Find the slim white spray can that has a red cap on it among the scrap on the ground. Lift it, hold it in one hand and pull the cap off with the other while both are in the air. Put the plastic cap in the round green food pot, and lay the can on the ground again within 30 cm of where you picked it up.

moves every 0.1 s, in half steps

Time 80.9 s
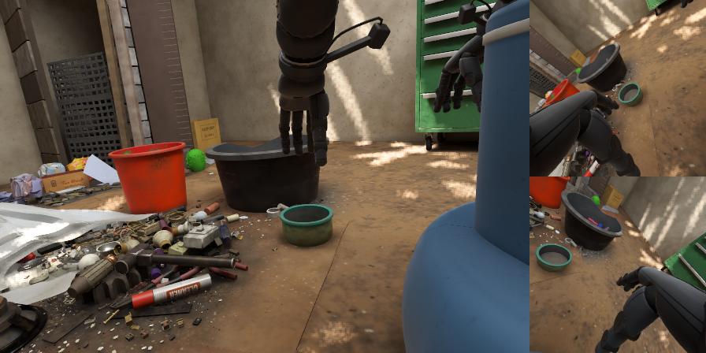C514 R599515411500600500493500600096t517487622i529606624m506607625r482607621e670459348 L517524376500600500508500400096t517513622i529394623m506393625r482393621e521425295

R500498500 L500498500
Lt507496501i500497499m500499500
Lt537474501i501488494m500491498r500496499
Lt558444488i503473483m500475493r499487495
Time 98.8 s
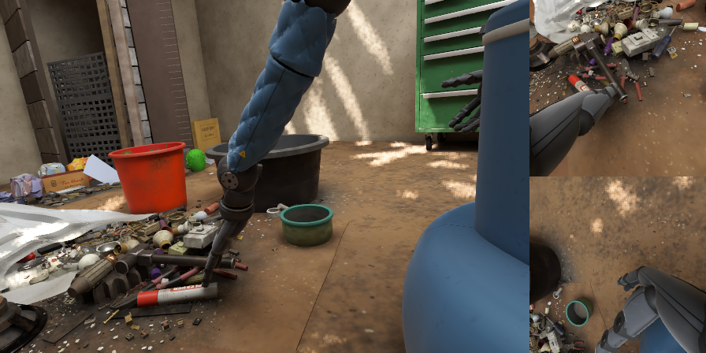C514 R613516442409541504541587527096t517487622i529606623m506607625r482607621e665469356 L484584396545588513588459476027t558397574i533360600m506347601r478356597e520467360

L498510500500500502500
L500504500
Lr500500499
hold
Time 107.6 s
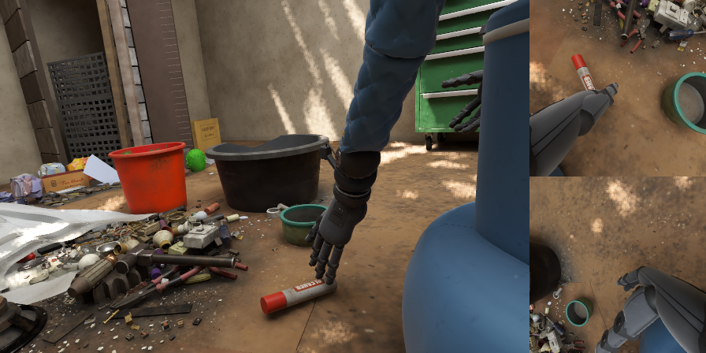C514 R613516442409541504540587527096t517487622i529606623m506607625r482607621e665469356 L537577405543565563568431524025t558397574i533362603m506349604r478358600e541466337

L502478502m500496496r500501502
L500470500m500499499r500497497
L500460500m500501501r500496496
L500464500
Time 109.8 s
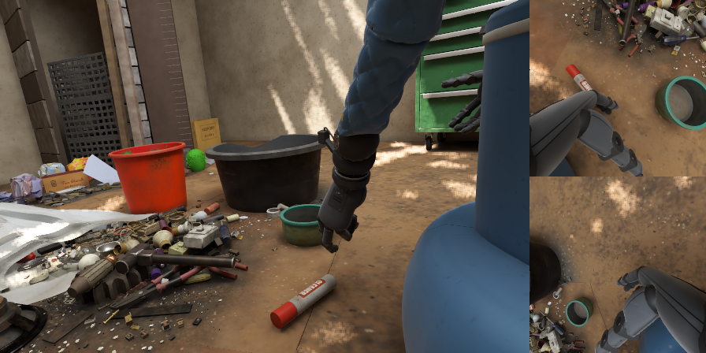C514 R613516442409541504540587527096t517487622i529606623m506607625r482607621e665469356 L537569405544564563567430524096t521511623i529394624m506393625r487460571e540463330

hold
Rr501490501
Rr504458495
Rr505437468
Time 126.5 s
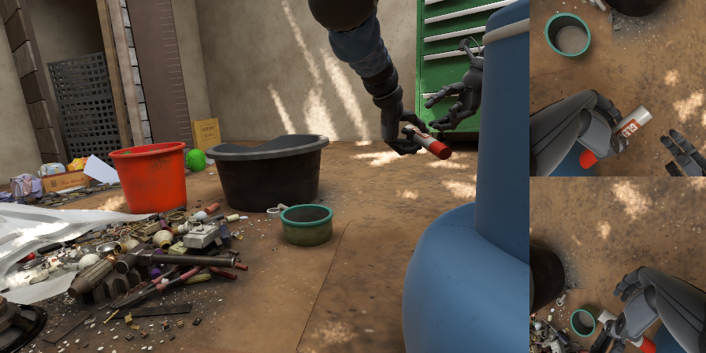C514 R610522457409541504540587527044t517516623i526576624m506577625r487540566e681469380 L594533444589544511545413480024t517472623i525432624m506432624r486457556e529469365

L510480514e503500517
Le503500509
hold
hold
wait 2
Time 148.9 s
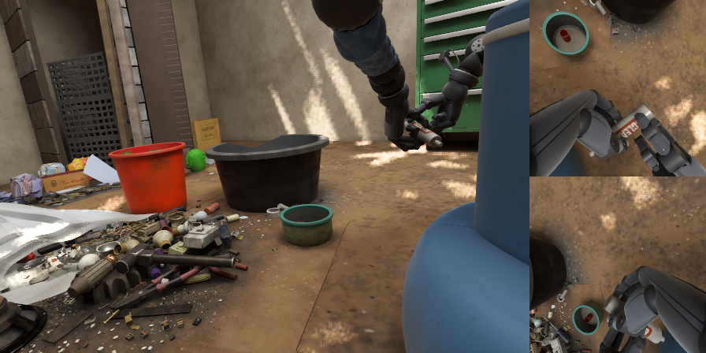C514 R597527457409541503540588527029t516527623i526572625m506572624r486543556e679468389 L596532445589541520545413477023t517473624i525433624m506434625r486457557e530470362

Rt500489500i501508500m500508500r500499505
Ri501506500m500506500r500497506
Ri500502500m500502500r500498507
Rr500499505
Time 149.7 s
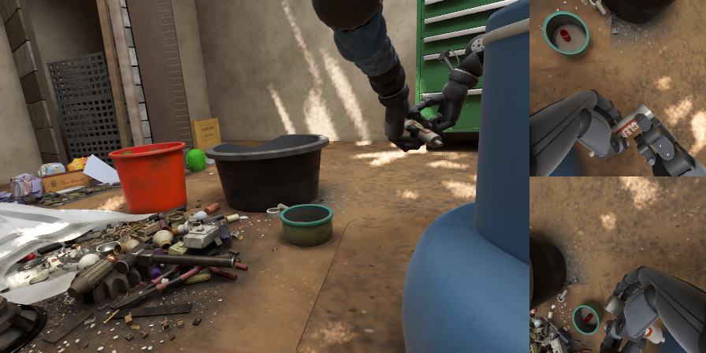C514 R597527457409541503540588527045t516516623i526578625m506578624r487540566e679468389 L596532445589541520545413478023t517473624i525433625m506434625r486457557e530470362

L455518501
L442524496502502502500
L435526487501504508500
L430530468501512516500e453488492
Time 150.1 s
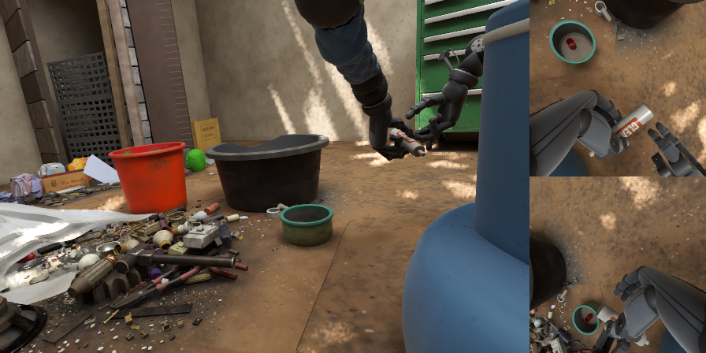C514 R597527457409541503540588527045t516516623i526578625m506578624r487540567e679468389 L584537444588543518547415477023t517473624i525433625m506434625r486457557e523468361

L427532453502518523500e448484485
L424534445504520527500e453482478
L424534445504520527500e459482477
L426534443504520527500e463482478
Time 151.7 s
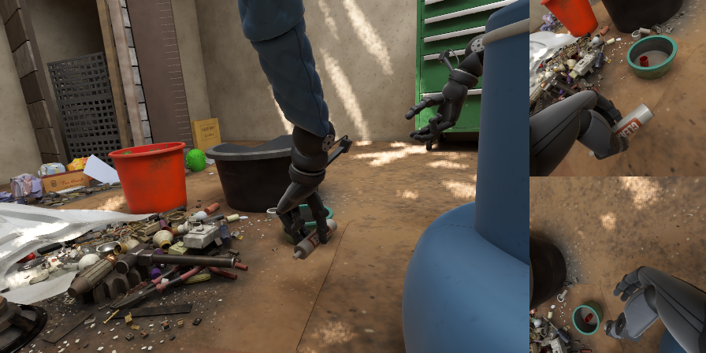C514 R597527457409541503540588527045t516516623i526578625m506578624r487540567e679468389 L516573393526596486567472432023t517473624i525433625m506434625r486457557e504457341

L441544454504516523500
L461550469501510516500
L480552486501506508500t504477493i499511497m500511496
L494544497501502504500
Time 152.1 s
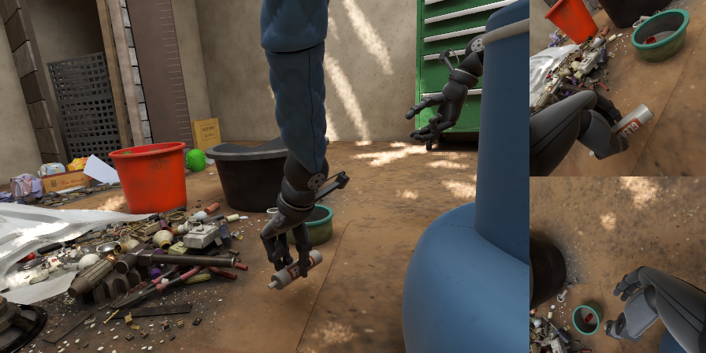C514 R597527457409541503540587527045t516516623i526578625m506578624r487540567e679468389 L506584386513598486564481425023t517473624i525433625m506434625r486457557e514462343

L498536498
L502532498e539522555
L505528497e526516561
L504520501500500500500e520512560
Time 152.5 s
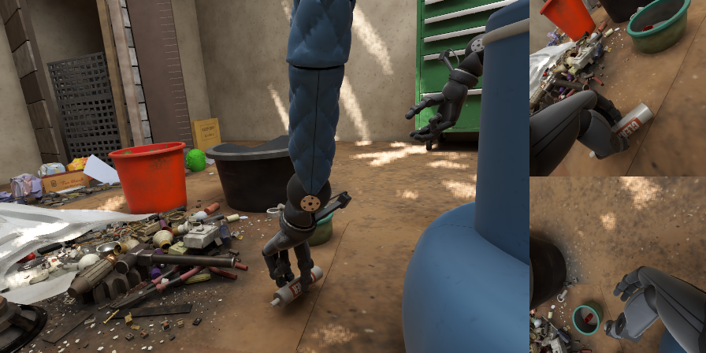C514 R597527457409541503540587527045t516516623i526578625m506578624r487540567e679468389 L506592386512598486564481426023t518473624i525433625m506434625r486457557e522467353

L511516498498500498500e516510560
L502508500e514506559
L489500504502500502500e511504540
L491496505t501477493e505502517
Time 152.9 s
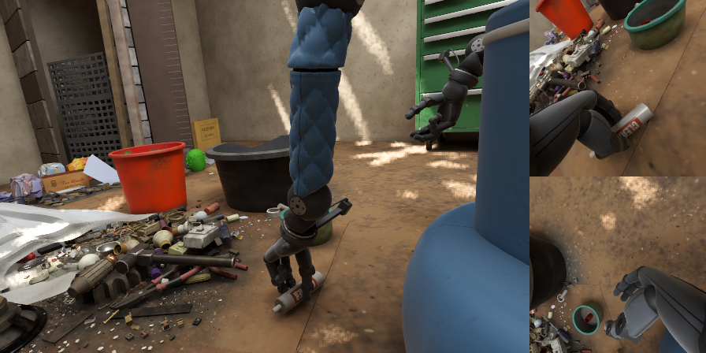C514 R597527457409541503540588527045t516516623i526578625m506578624r487540567e679468389 L506595386512598486564481425023t518473624i525433625m506434625r486457557e525469364

Le503500507
hold
hold
L502496498t502480494i499510497m500509497
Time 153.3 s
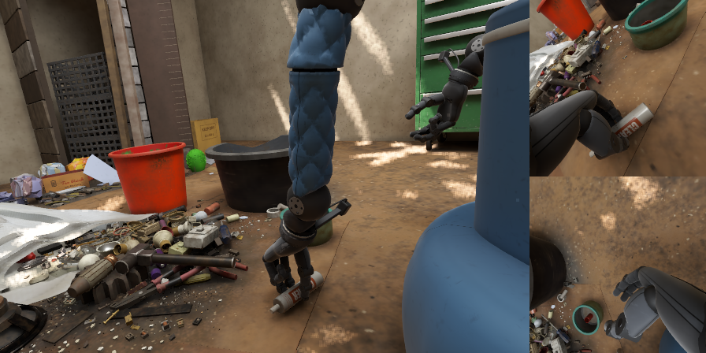C514 R597527457409541503540588527045t516516623i526578625m506578624r487540567e679468389 L506595386512598486564481425023t517473624i525433625m506434625r486457557e525469365

L507496495t501492498i500504499m500504499
L512494492498498500500t500501500i500499500m500499500
L502484500t500499500i500500501m500500499
L490470509502502500500t500500499i500499500m500499500
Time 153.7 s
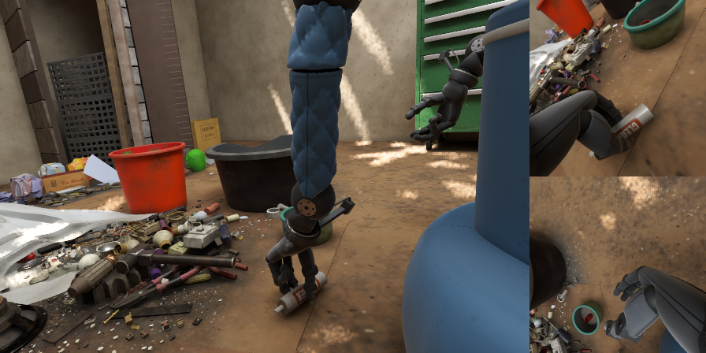C514 R597527457409541503540588527045t516516623i526578625m506578624r487540567e679468389 L507594385513598485565480427027t517475624i525432625m506433625r486457557e522468358

L488460508t500501500i500499500m500499500
L493458503t500503500i500497499m500497500e467478442
L495446503t500509500i501490499m500490499r500501504
L500430502t500513500i501486500m500486500r500501505
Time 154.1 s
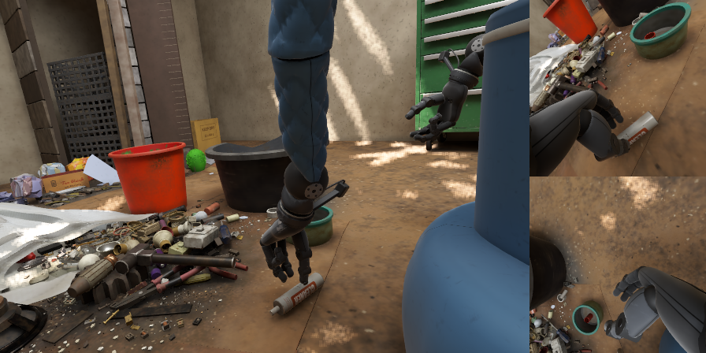C514 R597527457409541503540588527045t516516623i526578625m506578624r487540567e679468389 L505585387512598486564481425033t517478624i526428624m506429625r487458557e513462344

L502420498500500500500t500514500i501486500m500486500r500501505
L502414498t500509500i501492500r500501505
L502408498r500501505e432442468
L502404500r500501504e433440479
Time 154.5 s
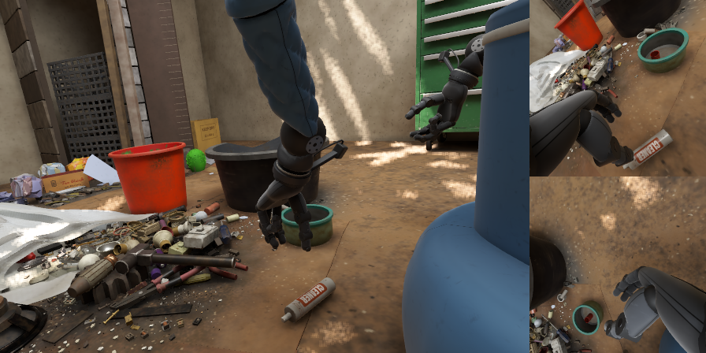C514 R597527457409541503540588527045t516516623i526578625m506578624r487540567e679468389 L505566387512598486564481426060t517491624i527415624m506416625r487459564e498450334

L502420500
L502458500r500500501
L500488500
hold
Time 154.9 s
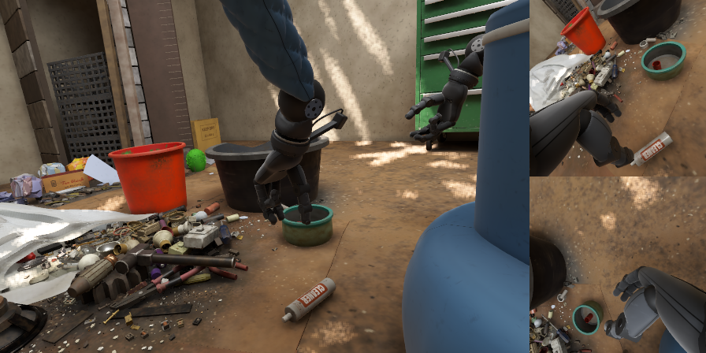C514 R597527457409541503540588527045t516516623i526578625m506578624r487540567e679468389 L506555387512598485564481425061t517492624i527415624m506415625r487460566e492443331

hold
hold
hold
hold
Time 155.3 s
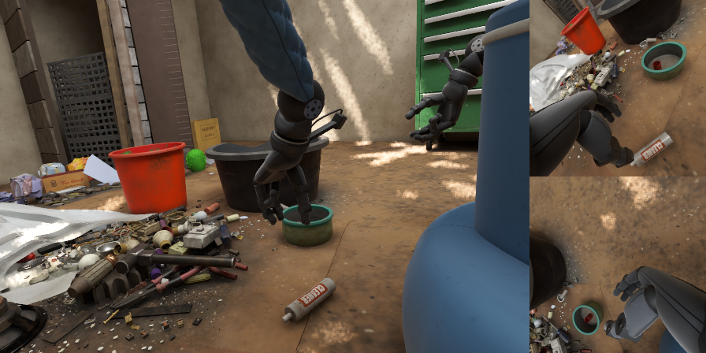C514 R597527457409541503540587527045t516516623i526578625m506578624r487540567e679468389 L506555387512598486564481426061t517492624i527415624m506415625r487460566e492443331

hold
hold
hold
hold
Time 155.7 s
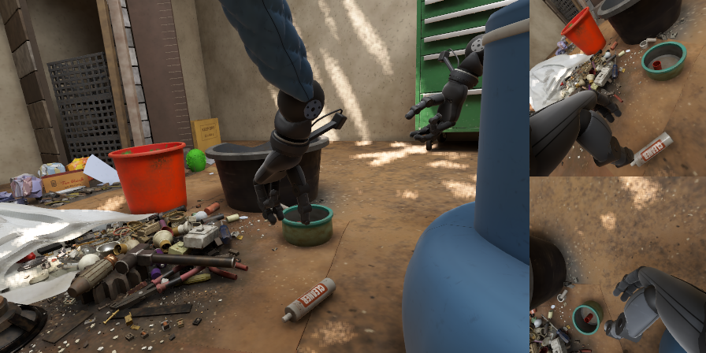C514 R597527457409541503540587527045t516516623i526578625m506578624r487540567e679468389 L506556387512598486564481425061t517492624i527415624m506415625r487460566e492443331

done
